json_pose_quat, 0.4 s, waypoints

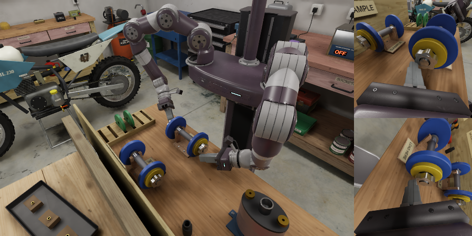R 260 -196 898, 35 69 -63, 65 30 69, 0. L 331 59 892, 34 -87 -35, -93 -26 -24, 0. Base. Camera 785 401 1554, -54 -57 -62, -70 71 -5
{"right": {"position": [0.260, -0.196, 0.898], "rotation": [0.001, 0.404, 0.808, 0.429], "gripper": 0.000}, "left": {"position": [0.331, 0.059, 0.892], "rotation": [0.256, 0.612, -0.550, 0.508], "gripper": 0.000}, "base": [0.000, 0.000, 0.000]}

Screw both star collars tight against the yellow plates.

{"right": {"position": [0.258, -0.192, 0.914], "rotation": [-0.002, 0.401, 0.808, 0.432]}, "left": {"position": [0.331, 0.058, 0.892], "rotation": [0.257, 0.611, -0.549, 0.508]}}
